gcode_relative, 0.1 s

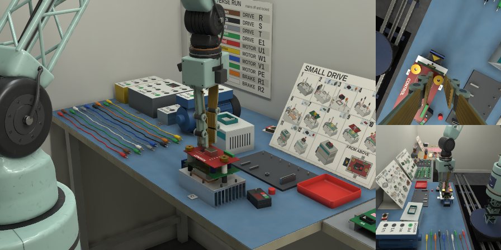R 674 257 141, 0 0 -100, 95 30 0, 29. Base. Camera -235 -977 734, 53 78 -34, 82 -57 -3

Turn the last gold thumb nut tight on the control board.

G91 G1 X0.0 Y0.0 Z0.0 A0.0 B0.0 C8.6 S29.2
